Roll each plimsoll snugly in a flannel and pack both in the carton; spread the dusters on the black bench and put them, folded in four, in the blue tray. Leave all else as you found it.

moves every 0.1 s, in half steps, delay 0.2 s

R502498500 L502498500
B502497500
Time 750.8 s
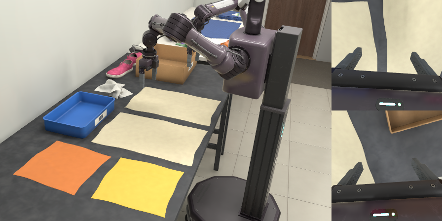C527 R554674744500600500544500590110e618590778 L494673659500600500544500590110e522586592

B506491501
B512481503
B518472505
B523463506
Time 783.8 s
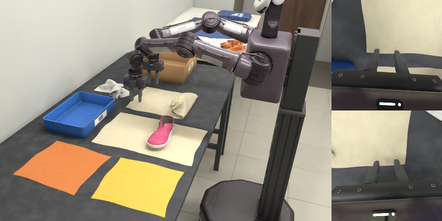C527 R498702730504600499405504530029e571613729 L478702669504600498595496470032e536613625

R490526502 L491526504
R500520500 L500518500
R506512499 L506512497
R508504498 L505506495
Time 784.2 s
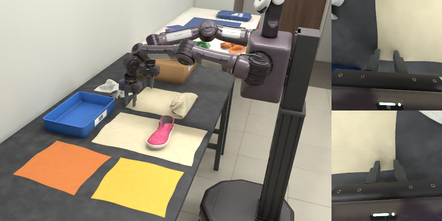C527 R492709732500600500405500530029e568622724 L472709671500600500595500470029e537623632

R508504500
R508504500500500500490 L507502497500500500490
R510504498500500500490 L509502494500500500490
R514504497500500500490 L513502493500500500490
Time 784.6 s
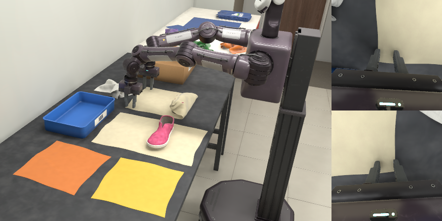C527 R492711732500600500405500530029e568623723 L472711672500600500595500470029e538625633

R518504497 L515502493
R518504497500500498490 L517502493
R518504497500500498490 L517502493
R518504497500500500491 L517502493500500498490
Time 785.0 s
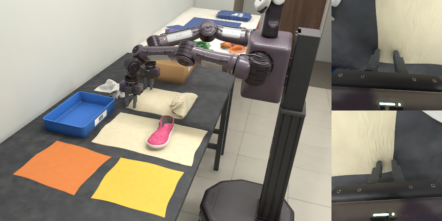C527 R493711731499600500405499530020e568622726 L473711671500600500595500469029e537623630

R516504497500500500495 L513502493500500500490
L511502496500500500490
L507502497500500498490
L506502497500500498492
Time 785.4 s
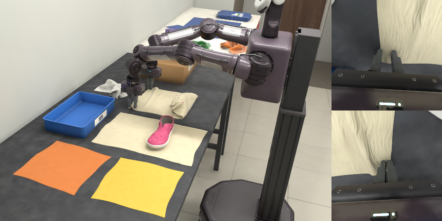C527 R495711731499600500405499530003e570620729 L475711670500600500595500469019e535621627

L506502497500500500495
hold
L505502495
hold
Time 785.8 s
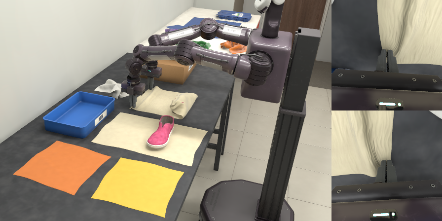C527 R495711731499600500405499530001e570620729 L475711671500600500595500469003e535621627

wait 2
R506494501500500498508
R506484501500500498535
R504478499
R504480499
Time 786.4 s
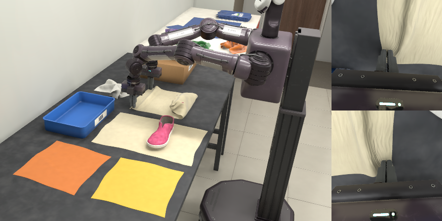C527 R495711731500600500405500530000e569620729 L475711671500600500595500469003e535621626

R504488499
hold
hold
hold
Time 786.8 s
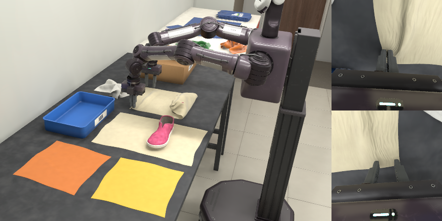C527 R495707731500600500405500530036e570618728 L475711671500600500595500469003e535621626

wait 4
R506498499
hold
hold
hold
R500504500
R496508499500500502500
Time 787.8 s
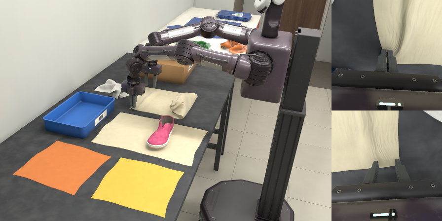C527 R495707731500600500405500530036e570618729 L475711671500600500595500469003e535621626

R495512497
R498514498
R502514500
R504510499
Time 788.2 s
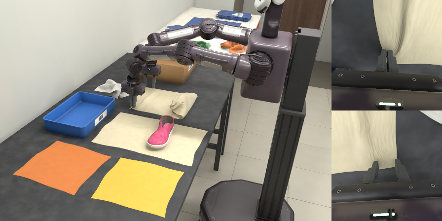C527 R494709731500600500405500530036e569620727 L475711671500600500595500469003e535621626

R506508499
R506506499
hold
hold
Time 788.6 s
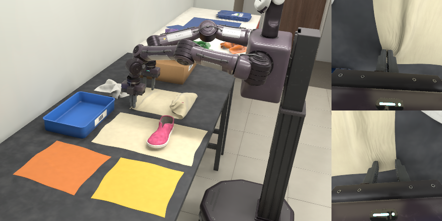C527 R493711731500600500405500530036e568622725 L475711670500600500595500469003e535621626

hold
hold
R506506499500500500490
hold
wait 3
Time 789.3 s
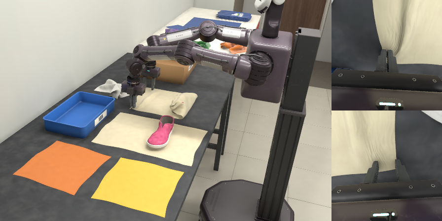C527 R493711731500600500405500530036e568622725 L476711670500600500595500469003e535621626

R506504499500500500497
hold
hold
R508506498500500500490
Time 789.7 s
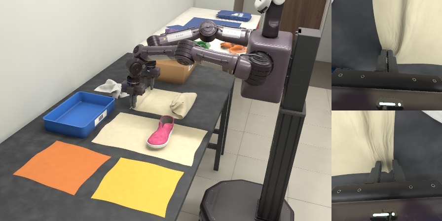C527 R493711731500600500405500530024e568622725 L476711670500600500595500469003e535621626

R512504498
R516504497500500500493
R518504497
R517504495
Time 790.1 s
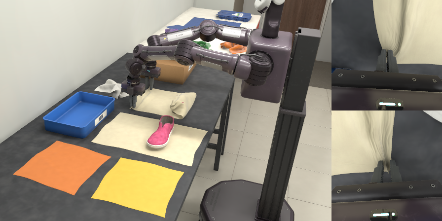C527 R494711731500600500405499530014e569621726 L476711670500600500595500469003e535621626

R517504495
R515504495
R512504498
R510504498
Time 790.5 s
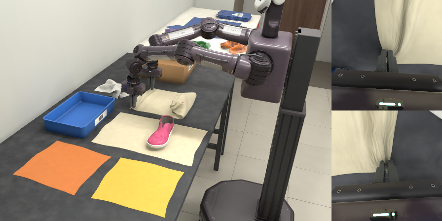C527 R496711730499600500405499530006e570619730 L476711670500600500595500469003e535621626

hold
hold
R508504498500500500500
hold
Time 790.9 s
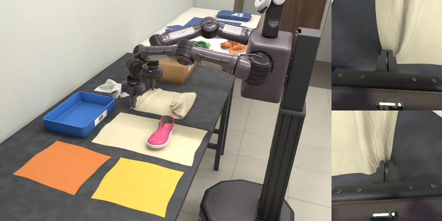C527 R497711730499600500405499530006e570619731 L476711670500600500595500469003e535621626

R506504499
hold
hold
R506492499500500500495 L507492497
R508480498 L509480496500498502500
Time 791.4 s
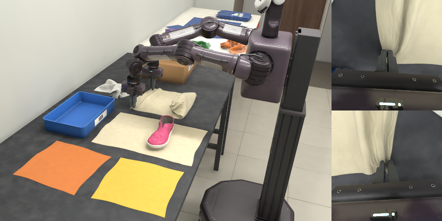C527 R497711730499600500405499530006e571619732 L476711670500600500595500469003e535621626

R510464498500500502500 L511464496501498504500
R512452498501500504500 L515452495501500506500
R515446495501500506500 L519442494501500506500
R517446495503500507500 L519438494502500508500
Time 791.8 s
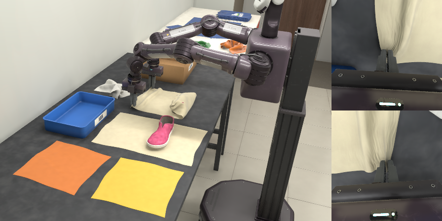C527 R497707730499600501405499530003e572615734 L476707670499600500595501470003e534617623

R521444494503500507500 L523436492503500507500
R525442491502500508500 L528436488503500506500
R532440488502500508500 L534434487501500506500
R540440486501500506500 L542434488502500508500
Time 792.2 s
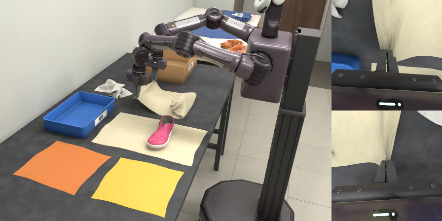C527 R500697729494600502405494530003e577607741 L479696669493600502595507470003e534607613

R544444485501500506500 L546438487503500507500e514460457
R546448485503500507500e535468524 L550442484503500506500e519454462
R548452485503500507500e537470523 L553448482501500506500e523454463
R552456484501500506500e538466519 L557452481501500506500e523462461
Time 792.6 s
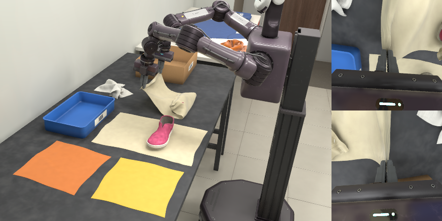C527 R508683726488599504405487530003e586599749 L488680666487599504595514470003e536598601

R557462481501500506500e541464514 L564460482501500506500e527462462
R561466480501500506500e540470517 L566464481501500506500e527464462
R563474480501500504500e536484519 L569472479501500504500e521478461
R563480480e533480512 L571478478e519486464
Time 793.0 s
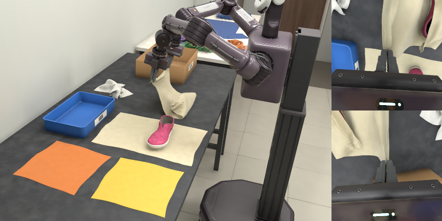C527 R519673722482598506406481529003e596591754 L501670662482598505594519470003e542588591

R565486477e536474505 L571484476500500500500e526478468
R569490477e532482508 L573488476e527476472
R575498475e527494515 L573496478500500498500e519488474
R575504475500500498500 L567504479499500496500e510498478
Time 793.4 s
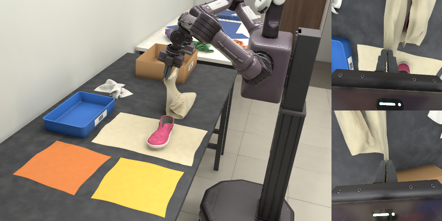C527 R533668717480598506407479529003e605585757 L516665658480598506593521471003e548582582

R573512476499500496500 L563510480e506502480
R573520476499500494500 L559516480499500496500e503504483
R567526477499500494500 L557522481499500494500
R561530480497500494500 L555526481497502493500
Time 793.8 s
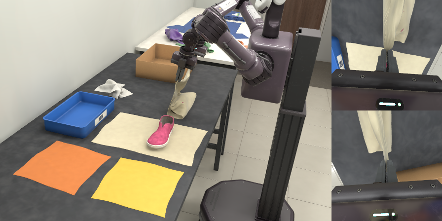C527 R549669712481598506407480530003e611585761 L531665653481598506594520471003e552581576

R557540481497500493500 L552534484497500493500
R553546482498500492500 L546542487498500492500
R544550485498500492500 L538546487498500492500
R536550487497500493500e482518501 L532550488497500493500
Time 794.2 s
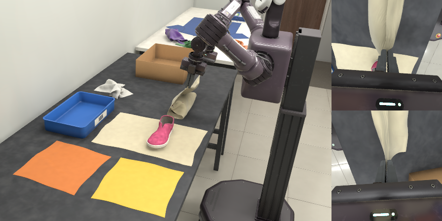C527 R563677707486599504406485530003e612587763 L543672649486599504594515470003e551583574

R529550490497500493500e479518498 L527554491497500493500
R525550493499500494500e472530501 L521556494499500494500
R519550492499500494500 L516556497499500494500
R513548493497500496500 L511556496
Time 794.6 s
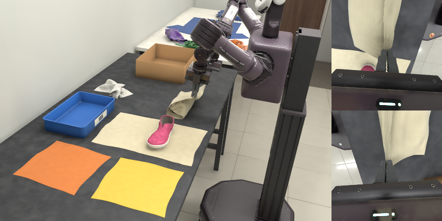C527 R570686705491600503405490530003e608591764 L549681647491600502595510470003e547587576

R507544497497500496500 L504552497499500496500
R504540499 L498548498
R500536498500500498500 L490542502500500498500
R498532498500500498500 L487538505
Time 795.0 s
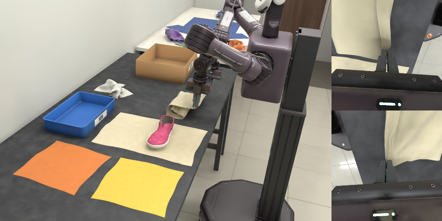C527 R573699704495600501405495530003e603598764 L552695646495600501595505470003e542593580

R498524500 L484532503
R498520500 L483526505500500500500
R494514501 L481520506
R494512501 L479516506
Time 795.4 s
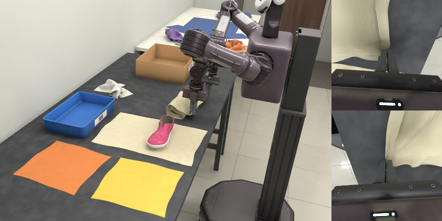C527 R573706704497600501405497530003e599602764 L549704647496600501595504470003e538598583

R496506501 L483510505
R496502501 L487504505
hold
L500500500
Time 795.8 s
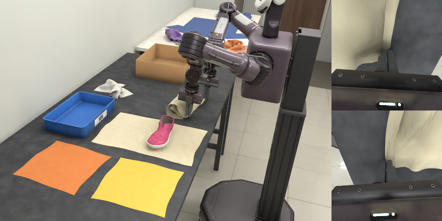C527 R571709704497600501405496530003e597604763 L544708648496600501595504470003e537601585

hold
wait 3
R500498498
R498498498 L500498500
hold
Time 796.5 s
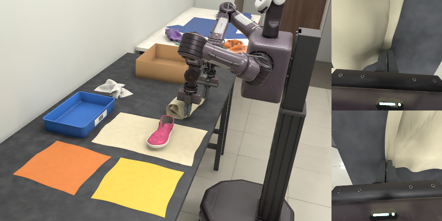C527 R571709704496600501405496530003e597604763 L543708648496600501595504470003e537601585

R502500500
hold
hold
hold
R504498499 L504500499
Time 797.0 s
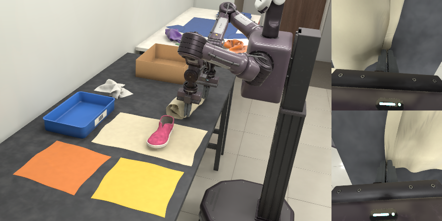C527 R571709704496600501405496530003e597604763 L543708649496600501595504470003e537601585

R508500498 L506500499
R509500496 L507500497
R511500496 L507500497
R511500496 L509500496
R512500498e499494496 L510500498
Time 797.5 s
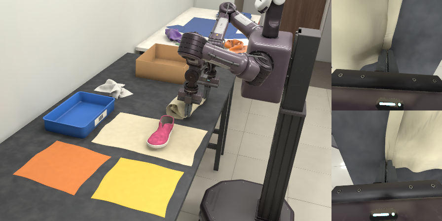C527 R572709704496600501405496530003e597604763 L544708648496600501595504470003e537601585

R510498498e499494496 L508500498
R507498497
L504500497
R502500500
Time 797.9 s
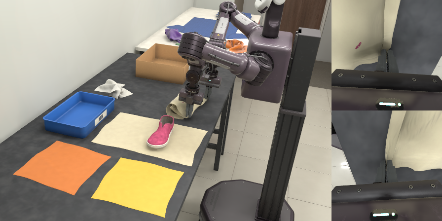C527 R574709703496600501405496530003e597603763 L545709648496600501595504470003e537601585

L502500500
hold
R502500500500500500522 L502498500500500500521
hold
R506498499 L506500499
R513498495500500498500 L511500496
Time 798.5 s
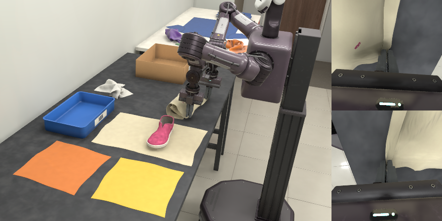C527 R574709703496600501405496530003e597603763 L545709648496600501595504470003e536601585

R521498494 L519498494500500498500
R527498491500500498500 L525496491
R527496491499500496500 L529496490500500498500
R521492494499500494500 L525492493e504492501
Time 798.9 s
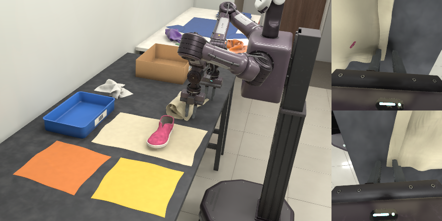C527 R576709702497600501405497530025e597603763 L547709647497600501595503470024e537602584

R513488495499500494504 L519486494500500498505
R510472498499500494500 L513470495
R506456499497500494506 L511452494500500498507
R500448500e527472505 L505446495500500498500
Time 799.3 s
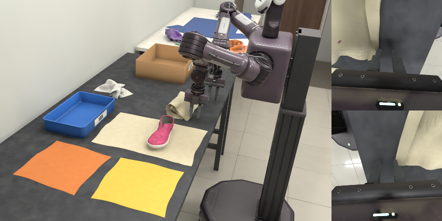C527 R581708701501600500405501530025e598603763 L552707646498600500595502470024e537600584

R493448503 L499448496
R473448509502500502500 L492450500500500498500
R458450512503500504500 L484454501
R460458512501500506500 L482462501
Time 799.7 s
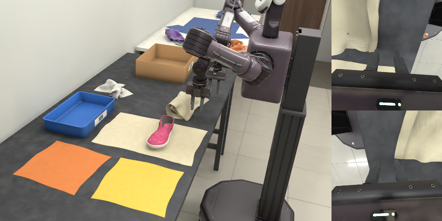C527 R580697701503600498405503530031e603598765 L553696645499600500595501470031e541595579

R469470510 L488474500
R485484505 L496486501
hold
hold
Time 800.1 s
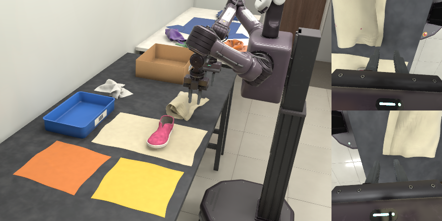C527 R572688704500600499405500530031e607594765 L550688645500600500595500470031e544592576

hold
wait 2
B500505500
B500514501
L499500496 B499525501
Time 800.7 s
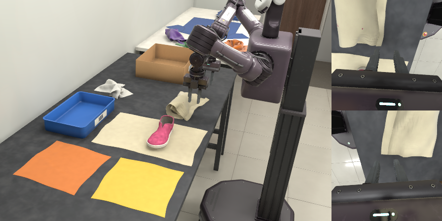C527 R571688704500600499405500530031e607594764 L549688645500600500595500470031e544592576

B499535501
B499543501
B499550502
B498556502
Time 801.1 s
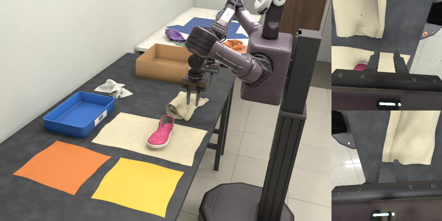C527 R568688695500600499405500530031e603594755 L547688636500600500595500470031e541592566

B498560502
B498562502
B498563502
B498563502
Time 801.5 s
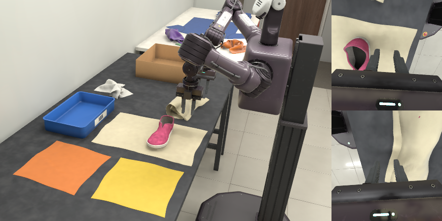C527 R561688671500600499404500530031e596594732 L540688612500600500596500471031e535592542

B499560502
B499556502
B498551502
B498544501
